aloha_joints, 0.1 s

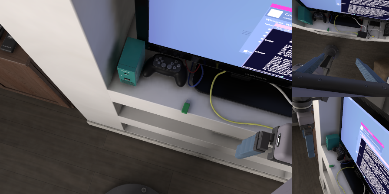R joints 38 6 80 0 94 -38, 350 -226 414, 0 0 -100, 0 -100 0, 128. Torso joints 904. Camera 246 -11 963, 27 8 -96, 29 -96 0
[0.663, 0.111, 1.389, 0.000, 1.641, -0.663, 1.00, 0.904]

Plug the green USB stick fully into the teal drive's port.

[0.653, 0.094, 1.423, -0.004, 1.605, -0.653, 1.00, 0.904]
